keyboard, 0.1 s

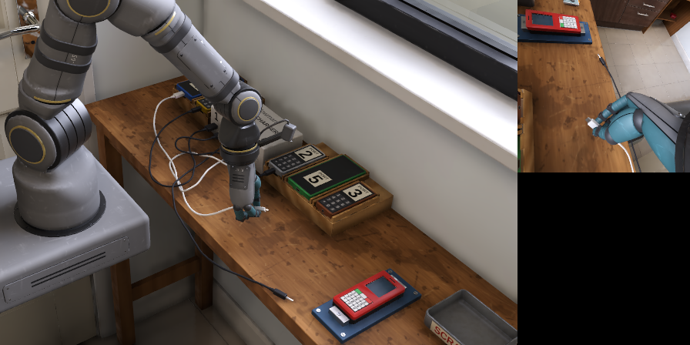R 35 832 1007, 27 85 46, -23 52 -82, 1, tips 13 33 104, 19 47 105, 2 47 105. Base. Camera 1689, 3 60 80, 100 -5 0

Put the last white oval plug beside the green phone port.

> d2 f1 w3 i3 q3 x1
